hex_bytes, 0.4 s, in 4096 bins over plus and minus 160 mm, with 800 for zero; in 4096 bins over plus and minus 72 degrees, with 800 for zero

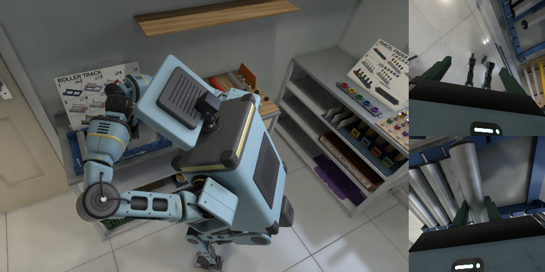R -339 999 917, 0 100 0, 90 0 44, 37. L -231 815 641, 0 100 0, 31 0 95, 110. Base. Camera 1880, 5 75 66, 100 -7 0

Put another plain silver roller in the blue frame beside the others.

7F57E2821800800800C0D800800800800800800000800800800
